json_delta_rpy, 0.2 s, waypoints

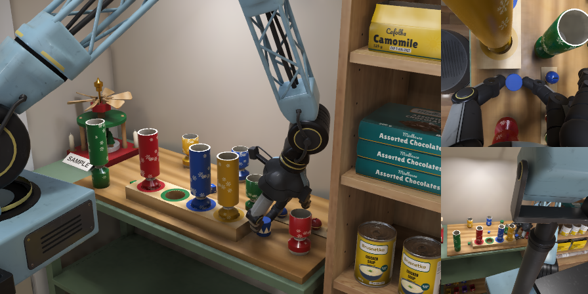R 618 -200 57, 11 40 -91, 98 -18 4, 29, tips 0 -29 175, 30 120 161, 0 24 177, -30 121 160. Camera -440 -733 717, 79 49 -38, 52 -85 -1

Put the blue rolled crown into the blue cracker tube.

{"arm": {"position": {"x": 0.0, "y": 1.4, "z": 38.5}, "grip": 0.09, "thumb": {"thumb_x": 0.0, "thumb_y": 7.8, "thumb_z": -1.8}, "index": {"index_x": 0.0, "index_y": -12.9, "index_z": 8.6}, "middle": {"middle_x": 0.0, "middle_y": -9.7, "middle_z": -2.8}, "ring": {"ring_x": 0.0, "ring_y": -13.0, "ring_z": 9.3}}}
